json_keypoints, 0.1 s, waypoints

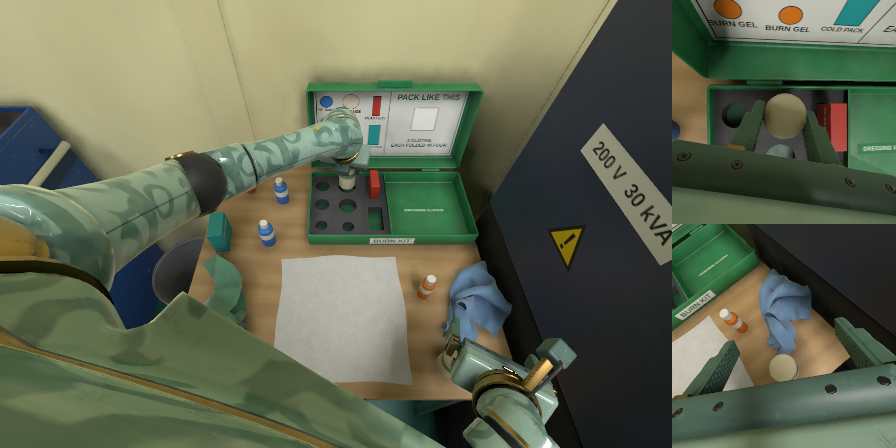R 336 -121 158, 74 -1 -67, -1 -100 0, 110. L 631 288 100, 45 14 -88, 29 -96 0, 43. Base. Head 29 54. Camera 105 35 663, 51 28 -81, 48 -88 0
{"right": {"points": [247.3, -119.8, 238.3, 337.1, -55.7, 158.0, 335.5, -185.7, 157.7]}, "left": {"points": [576.6, 271.7, 205.8, 639.7, 258.3, 99.9, 621.8, 318.5, 100.2]}, "base": [0.0, 0.0, 0.000], "head": [0.501, 0.949]}

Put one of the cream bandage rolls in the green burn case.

{"right": {"points": [246.5, -119.7, 237.5, 336.7, -55.6, 157.5, 335.1, -185.6, 157.1]}, "left": {"points": [576.2, 271.2, 202.5, 639.2, 259.4, 96.8, 622.9, 315.9, 97.2]}, "base": [0.2, 0.0, 0.000], "head": [0.498, 0.949]}
